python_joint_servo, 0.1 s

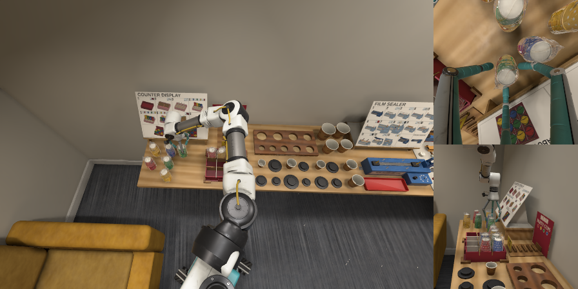R joints 87 64 -119 90 88 -58 68, 528 -492 85, 0 0 -100, 76 -65 0, 61, tips 0 -37 199, 32 18 199, -32 19 199. Torso joints 510. Base. Head -59 60. Camera 11 -69 1213, 26 -43 -87, -86 -52 0
arm.servo_j([1.514, 1.122, -2.073, 1.579, 1.529, -1.018, 1.180])
arm.gripper.move(0.061)
arm.move_thumb(0.000, -0.037, 0.199)
arm.move_index(0.032, 0.018, 0.199)
arm.move_middle(-0.032, 0.019, 0.199)
torso.move(0.510)
base.move(0.000, 0.000, 0.000)
head.move(-1.029, 1.039)

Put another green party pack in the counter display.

arm.gripper.move(0.041)
arm.move_thumb(0.000, -0.025, 0.199)
arm.move_index(0.022, 0.013, 0.199)
arm.move_middle(-0.022, 0.013, 0.199)
